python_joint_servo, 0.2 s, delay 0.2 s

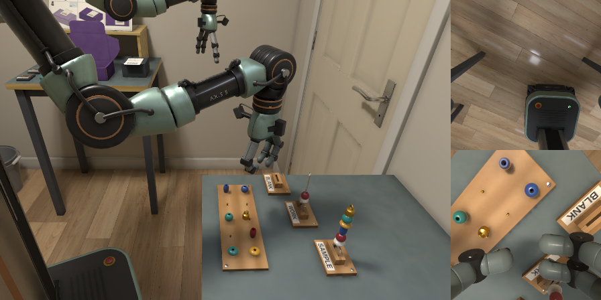R joints 17 23 88 22 -105 -24, 502 -379 110, 0 0 -100, 92 39 0, 19, tips 0 -19 129, 12 18 130, -12 18 130. L joints 52 0 53 0 -105 90, 656 237 208, 0 0 -100, 0 -100 0, 126, tips 0 75 145, 12 -74 147, -12 -74 147. Torso joints 864. Base. Camera 154 -836 502, 42 74 -52, 88 -46 4
right.servo_j([0.303, 0.396, 1.529, 0.390, -1.828, -0.417])
right.gripper.move(0.019)
right.move_thumb(0.000, -0.019, 0.129)
right.move_index(0.012, 0.018, 0.130)
right.move_middle(-0.012, 0.018, 0.130)
left.servo_j([0.908, 0.000, 0.930, -0.002, -1.837, 1.570])
left.gripper.move(0.126)
left.move_thumb(0.000, 0.075, 0.145)
left.move_index(0.012, -0.074, 0.147)
left.move_middle(-0.012, -0.074, 0.147)
torso.move(0.864)
base.move(0.000, 0.000, 0.000)

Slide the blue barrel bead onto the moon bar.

right.servo_j([0.121, 0.267, 1.638, 0.274, -1.755, -0.390])
right.gripper.move(0.020)
right.move_middle(-0.012, 0.017, 0.130)
left.servo_j([0.909, -0.001, 0.927, -0.002, -1.835, 1.570])
